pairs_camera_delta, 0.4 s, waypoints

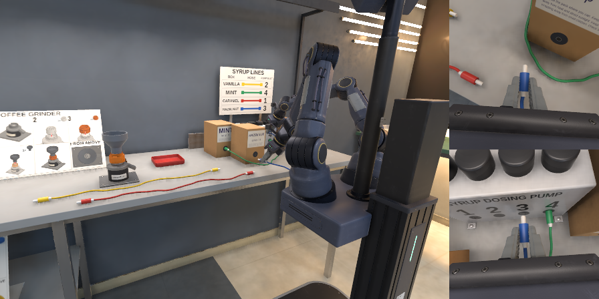R 278 -114 1532, -29 65 71, 89 -10 45, 14. L 196 49 1206, -46 68 57, 64 -19 75, 15. Base. Camera 1293, 3 -96 -26

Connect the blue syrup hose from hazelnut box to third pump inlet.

R: position x=+0 y=+0 z=+0 grip=-14 | L: position x=+0 y=-84 z=+25 rotation rx=-0.5 ry=+20.6 rz=+5.5 grip=-14 | base forward=+0 left=+0 turn_left=+0.0
